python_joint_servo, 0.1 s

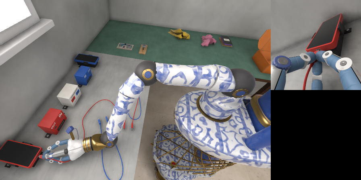R joints -3 84 37 80 -15 -58 123, 734 339 853, 90 44 -6, 15 -43 -89, 3, tips 0 -8 145, 7 4 148, -9 8 146. Torso joints 537. Base. Camera 385 414 1447, 9 -64 -76, -98 -19 5
arm.servo_j([-0.046, 1.459, 0.642, 1.390, -0.261, -1.019, 2.139])
arm.gripper.move(0.003)
arm.move_thumb(0.000, -0.008, 0.145)
arm.move_index(0.007, 0.004, 0.148)
arm.move_middle(-0.009, 0.008, 0.146)
torso.move(0.537)
base.move(0.000, 0.000, 0.000)

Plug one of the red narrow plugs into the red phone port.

arm.servo_j([-0.052, 1.466, 0.642, 1.373, -0.260, -1.010, 2.140])
arm.gripper.move(0.000)
arm.move_thumb(0.000, -0.003, 0.142)
arm.move_index(0.005, 0.003, 0.148)
arm.move_middle(-0.001, 0.001, 0.142)
